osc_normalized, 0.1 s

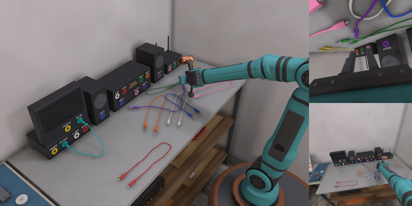R 622 -201 77, 60 -58 -56, 68 74 -3, 29. Camera -19 1035 955, 45 -66 -60, -83 -56 -2

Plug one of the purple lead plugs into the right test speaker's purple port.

[0.000, 0.001, -0.004, -0.001, -0.002, -0.004, 0.47]
